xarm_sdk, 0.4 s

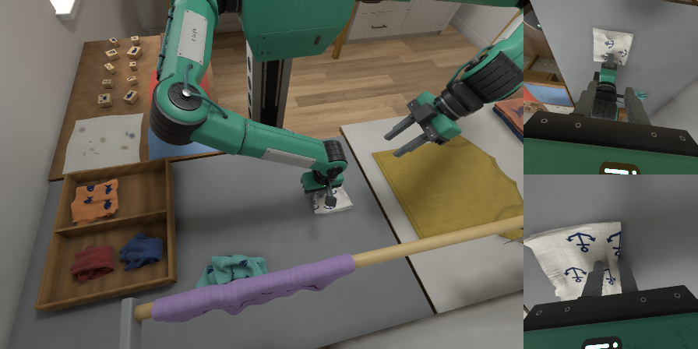R 523 -6 14, 0 5 -100, -3 -100 -5, 23. L 536 143 251, -5 -47 -88, 100 -8 -1, 43. Base. Camera 826 -283 719, -50 15 -85, 24 97 3
right.set_servo_cartesian([523.2, -6.2, 13.6, -177.4, -0.1, -1.8])
right.set_gripper_position(179)
left.set_servo_cartesian([535.9, 143.0, 251.1, -179.5, 28.1, 85.4])
left.set_gripper_position(331)
base.move(0.0, 0.0, 0.0)

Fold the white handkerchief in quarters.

right.set_servo_cartesian([523.3, -1.9, 12.9, -177.4, -0.1, -1.7])
right.set_gripper_position(121)
left.set_servo_cartesian([535.9, 143.2, 251.1, -179.5, 28.1, 85.5])
